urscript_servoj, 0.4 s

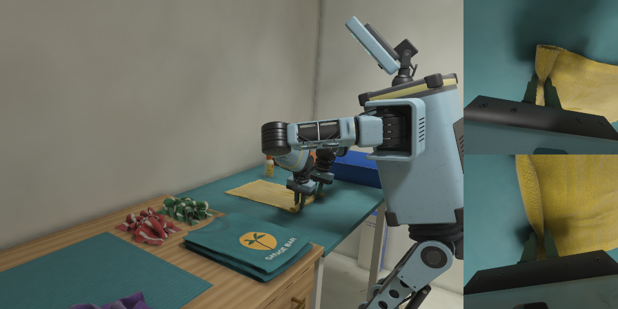R joints 92 30 -105 111 -118 64 -3, 401 -65 817, 10 18 -98, 99 0 10, 15. L joints 102 30 -116 112 66 -54 1, 401 78 818, 10 -20 -98, 99 1 10, 15. Torso joints 467. Base. Camera -260 1378 1381, 60 -76 -24, -78 -63 2
servoj([1.6118, 0.5213, -1.8268, 1.9302, -2.0520, 1.1127, -0.0531]) # right
rq_move(221) # right
servoj([1.7758, 0.5189, -2.0263, 1.9548, 1.1435, -0.9412, 0.0197]) # left
rq_move(221) # left
set_torso([0.467])
set_base([0.000, 0.000, 0.0000])

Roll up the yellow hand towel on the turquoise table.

servoj([1.6126, 0.5218, -1.8262, 1.9295, -2.0502, 1.1128, -0.0554]) # right
rq_move(238) # right
servoj([1.7773, 0.5166, -2.0248, 1.9527, 1.1456, -0.9450, 0.0191]) # left
rq_move(238) # left
